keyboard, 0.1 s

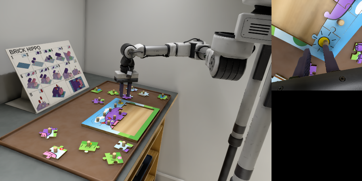R -14 417 1039, 0 100 0, -92 0 -39, 27. Base. Camera 482, 4 35 94, 99 -10 0

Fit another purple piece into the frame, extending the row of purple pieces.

> d2 w23 e1
